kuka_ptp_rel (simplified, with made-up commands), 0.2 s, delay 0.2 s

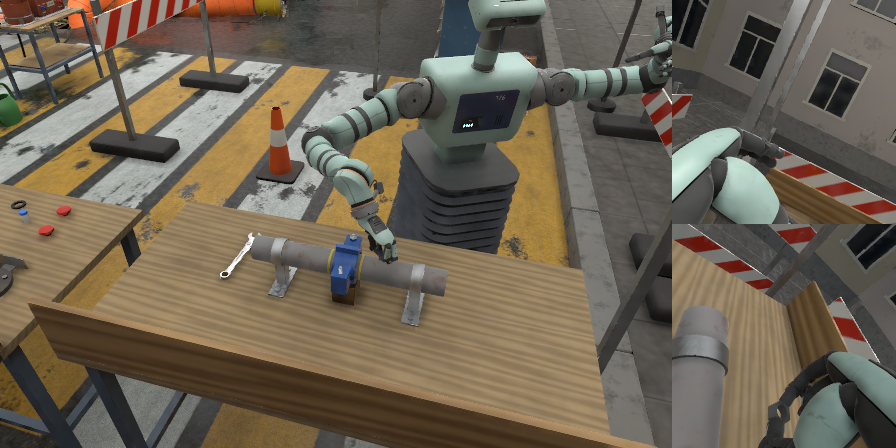R joints 30 76 -10 90 108 -78 10, 523 -440 993, 1 1 -100, 92 39 1, 6, tips 15 25 90, 15 51 92, 5 37 55. L joints 20 90 35 122 132 -57 94, 376 227 1350, 10 -95 -28, -99 -8 -10, 81, tips 13 10 103, 18 -89 104, 3 -89 105. Torso joints 251. Base. Camera 1329 -729 1760, -77 17 -61, 21 98 0

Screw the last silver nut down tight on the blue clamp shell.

R: PTP_REL {A1 -1.29, A2 -0.54, A3 2.02, A4 -6.09, A5 4.31, A6 -2.96, A7 -8.61}
R: GRIP(0.0)
